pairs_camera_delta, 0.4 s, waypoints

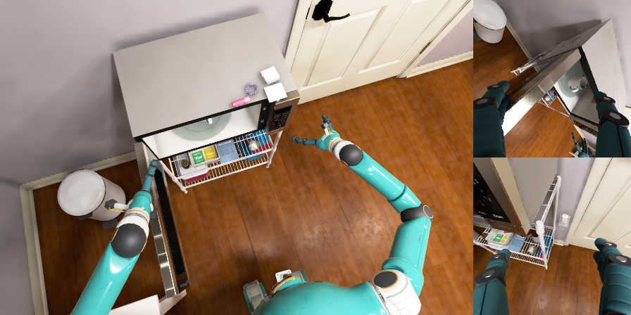R 293 -111 1212, -37 -44 82, 83 -55 9, 126, tips 0 -75 146, 12 74 147, -12 74 147. L -257 85 880, -10 -41 91, 32 -87 -36, 126, tips 0 75 146, 12 -74 147, -12 -75 146. Camera 1198, 0 -29 -96

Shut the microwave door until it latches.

R: position x=+1 y=+0 z=-1 rotation rx=+0.4 ry=+0.1 rz=+0.0 grip=-1 thumb thumb_x=+0 thumb_y=+1 thumb_z=+0 index index_x=+0 index_y=+0 index_z=+0 middle middle_x=+0 middle_y=+0 middle_z=+0 | L: position x=+51 y=-27 z=+8 rotation rx=+1.8 ry=+5.8 rz=-6.2 grip=-1 thumb thumb_x=+0 thumb_y=+0 thumb_z=+0 index index_x=+0 index_y=+0 index_z=+0 middle middle_x=+0 middle_y=+2 middle_z=+1
